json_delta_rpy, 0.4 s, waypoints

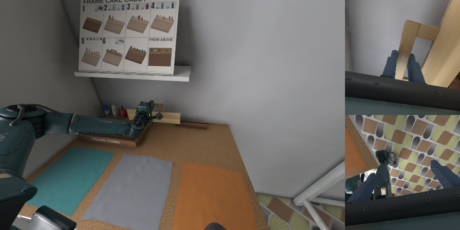R 255 -352 180, 0 1 -100, 0 -100 -1, 110. L 622 314 172, 99 14 1, 1 0 -100, 21. Base. Head 18 33. Camera 114 28 474, 80 26 -55, 31 -95 0

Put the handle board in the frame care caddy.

{"left": {"position": {"x": -21.3, "y": 154.3, "z": -1.9}, "rotation": {"roll": 0.1, "pitch": -0.1, "yaw": 0.1}, "grip": 0.00}}
